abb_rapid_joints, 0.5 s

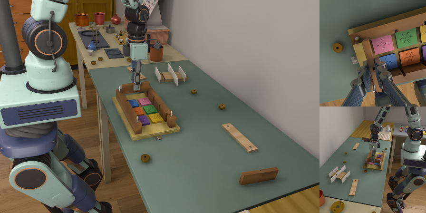R joints -10 17 9 136 -6 28 24, 343 102 85, 0 0 -100, -1 -100 0, 11. Torso joints 372. Base. Camera 39 -813 564, 36 78 -51, 92 -38 6
MoveAbsJ [-10.0,17.4,9.0,135.6,-6.1,27.5,24.4], vmax, fine, tool0;
g_MoveTo 11.4;
Set_torso [372.0];
Set_base [0.0,0.0,0.0];

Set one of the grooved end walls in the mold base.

MoveAbsJ [-11.4,22.2,7.5,135.9,-7.9,22.4,26.0], vmax, fine, tool0;
g_MoveTo 0.0;
